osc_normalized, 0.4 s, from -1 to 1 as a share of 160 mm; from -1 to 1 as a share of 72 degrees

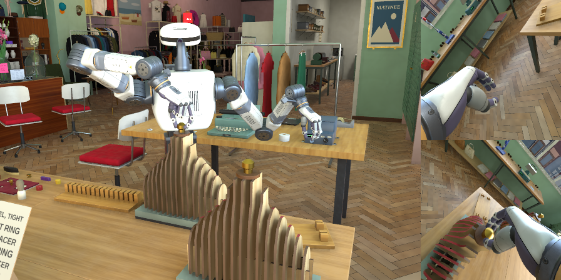R 558 -80 360, 0 0 -100, 51 86 0, 22, tips 15 26 124, 24 64 125, 6 64 125, -10 42 56, -22 41 51. L 284 546 207, 0 0 -100, -88 -47 0, 23, tips 15 -28 124, 23 -66 126, 6 -66 125, -10 -40 66, -22 -39 60. Base. Camera 1807 -250 637, -94 20 -26, 21 98 -1

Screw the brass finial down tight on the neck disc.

[0.000, 0.005, -0.005, -0.002, 0.005, -0.510, 0.85, 0.003, 0.025, -0.013, -0.001, -0.011, -0.004, 0.001, -0.011, -0.003, 0.000, 0.000, 0.000, 0.000, 0.000, 0.000, 0.000, 0.000, 0.000, 0.000, 0.000, 0.000, 0.52, 0.000, 0.000, 0.000, 0.000, 0.000, 0.000, 0.000, 0.000, 0.000, 0.000, 0.000, 0.000, 0.000, 0.000, 0.000, 0.000, 0.000, 0.000]
